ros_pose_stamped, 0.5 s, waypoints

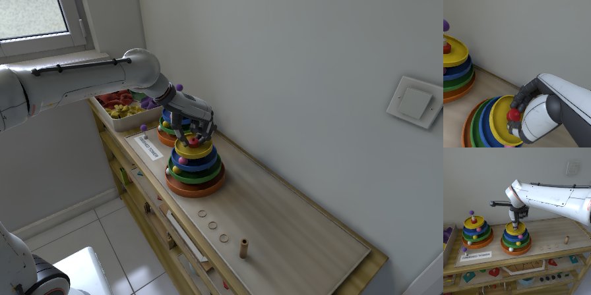R 568 179 170, 0 1 -100, 98 -20 0, 28, tips 21 41 176, 34 89 178, 9 91 177, -14 60 79, -31 60 72. Base. Camera 215 -412 663, 50 62 -61, 79 -61 2
pose: {position: {x: 0.5683, y: 0.1794, z: 0.1705}, orientation: {x: -0.773, y: -0.634, z: -0.003, w: 0.004}}
gripper: {position: 0.0276}
thumb: {thumb_x: 0.0210, thumb_y: 0.0412, thumb_z: 0.1763}
index: {index_x: 0.0341, index_y: 0.0892, index_z: 0.1781}
middle: {middle_x: 0.0090, middle_y: 0.0909, middle_z: 0.1771}
ring: {ring_x: -0.0139, ring_y: 0.0601, ring_z: 0.0795}
little: {little_x: -0.0311, little_y: 0.0596, little_z: 0.0723}
base: {forward: 0.0000, left: 0.0000, turn_left: 0.000}

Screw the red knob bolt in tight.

pose: {position: {x: 0.5689, y: 0.1813, z: 0.1668}, orientation: {x: -0.964, y: -0.266, z: 0.000, w: 0.000}}
gripper: {position: 0.0129}
thumb: {thumb_x: 0.0242, thumb_y: 0.0592, thumb_z: 0.1713}
index: {index_x: 0.0319, index_y: 0.0808, index_z: 0.1760}
middle: {middle_x: 0.0088, middle_y: 0.0843, middle_z: 0.1747}
ring: {ring_x: -0.0141, ring_y: 0.0604, ring_z: 0.0790}
little: {little_x: -0.0306, little_y: 0.0596, little_z: 0.0723}
base: {forward: -0.0001, left: 0.0000, turn_left: 0.000}
